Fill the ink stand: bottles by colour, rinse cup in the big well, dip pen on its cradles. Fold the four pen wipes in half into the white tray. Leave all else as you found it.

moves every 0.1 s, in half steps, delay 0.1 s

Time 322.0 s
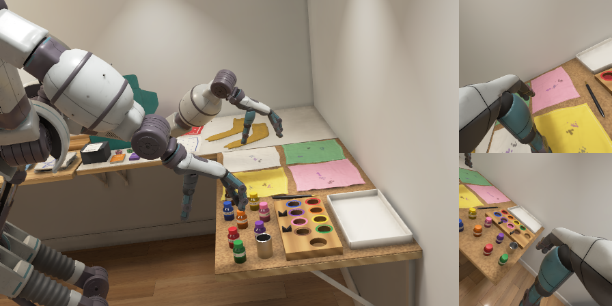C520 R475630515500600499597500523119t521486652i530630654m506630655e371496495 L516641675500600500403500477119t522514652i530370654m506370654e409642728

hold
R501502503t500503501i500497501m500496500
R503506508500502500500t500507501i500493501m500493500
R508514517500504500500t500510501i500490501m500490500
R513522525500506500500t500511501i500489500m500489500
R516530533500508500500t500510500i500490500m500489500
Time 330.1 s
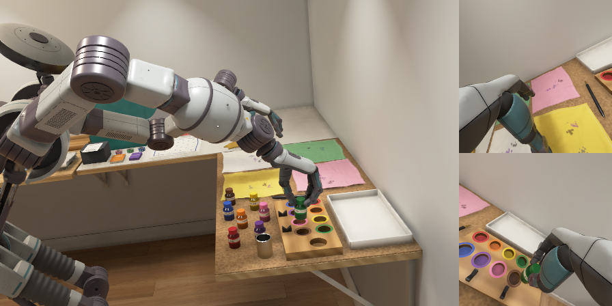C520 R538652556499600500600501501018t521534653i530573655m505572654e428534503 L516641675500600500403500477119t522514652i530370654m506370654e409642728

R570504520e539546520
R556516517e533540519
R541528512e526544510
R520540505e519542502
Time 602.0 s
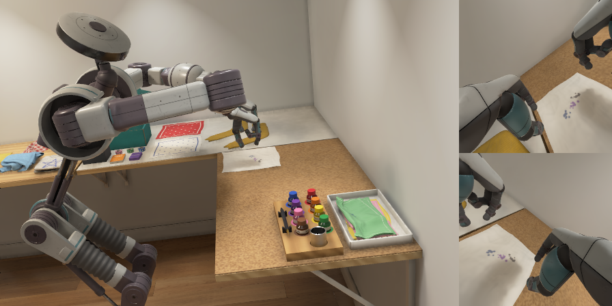C520 R504659711499600500599501516027t521525653i522591655m509554592e490574595 L503659762500600500400500509020t521470653i522414655m509446593e380592826

R501530498501504498500e502516505 L499530502
R501530498t500499500e501510507 L502530501
R502530501500502500500 L500530500
R502530501500502500500 L500528500
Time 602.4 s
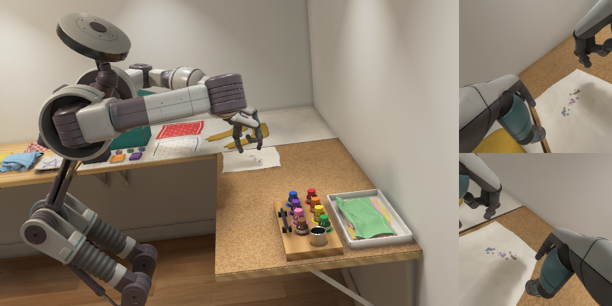C520 R504664710500600500599500514034t521520653i521596655m509554592e490578597 L503664763500600500400500508034t521479653i522404655m509446593e380594826

R500532500 L500532500
R501530498500504500500 L500530500
R500530500 L500530500500498500500
R502530501e500516509 L500530500
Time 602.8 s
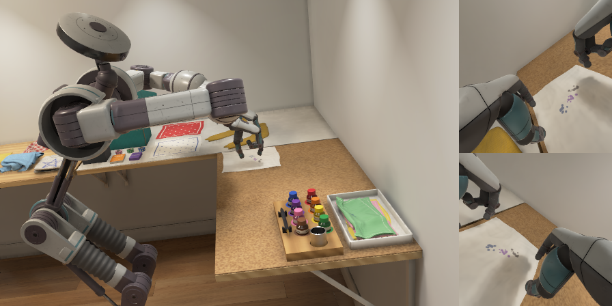C520 R504671710500600500599500512035t521520653i521596655m509554592e491582598 L503671763500600500400500508034t521480653i521404655m509446593e381596825

R500530500e500512509 L500530500
R500528500 L499528502
R498526499 L499526502
R500518500 L500520500
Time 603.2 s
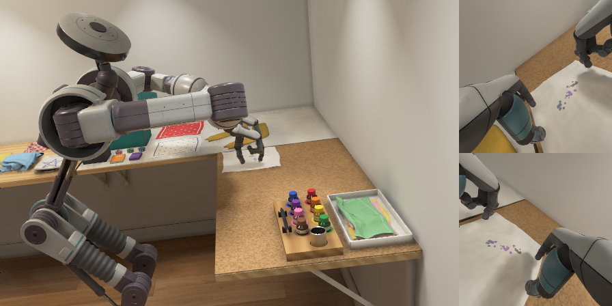C520 R504676710500600500599500511035t521520653i521596655m509554592e491585599 L503676763500600500400500507034t521480653i521404655m509446593e382598825

R500516500 L500516500
R502510501 L500510500
L500506500
R500502500
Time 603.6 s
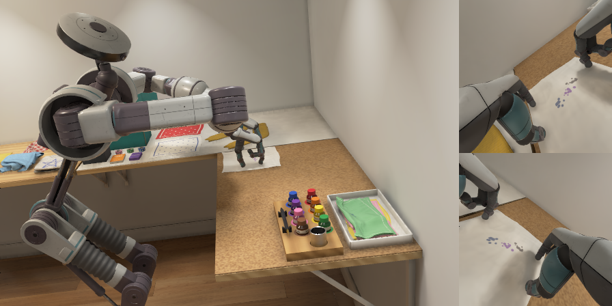C520 R504680711500600500599500511035t521520653i521596655m509554592e491588599 L503680763500600500400500507034t521480653i521404655m509446593e382599825

hold
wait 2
R500502500 L500502500
R500504500 L500506500
R500506500 L500508500
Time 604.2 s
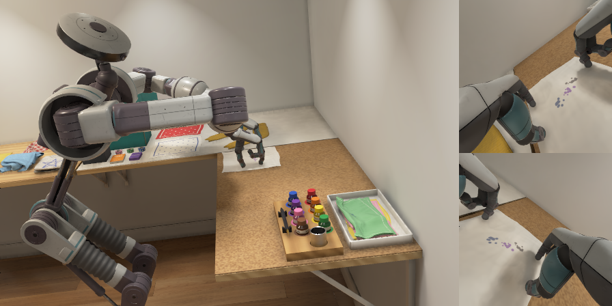C520 R504681711500600500599500511035t521520653i521596655m509554592e491588599 L503681763500600500400500507034t521480653i521404655m509446593e382599825

R500508500 L500508500
R500508500 L500506500
R500508500 L500506500
R500506500 L500506500
